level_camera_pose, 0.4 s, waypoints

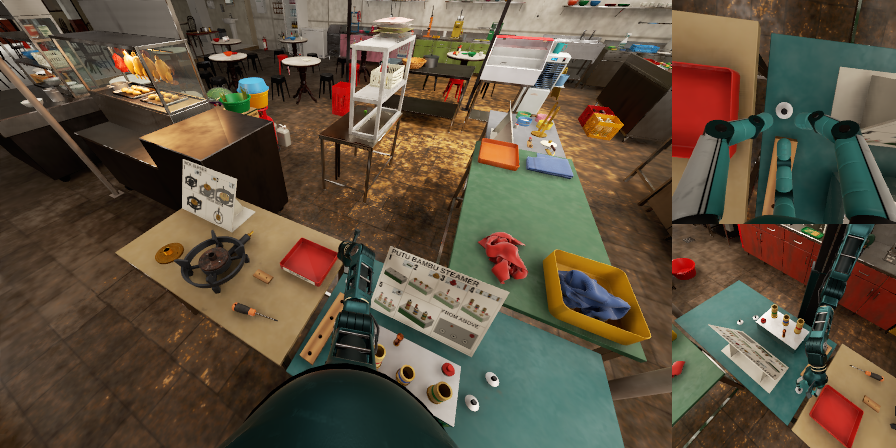R 66 802 542, 11 96 27, 63 14 -76, 31, tips 0 -24 153, 21 12 152, -20 12 152. Base. Camera 970, 0 72 69, 100 0 0
R516701386511596527563514424031t500500500i500500500m500500500 B500500500

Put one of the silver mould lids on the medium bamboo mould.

R517725385511596527563514424031
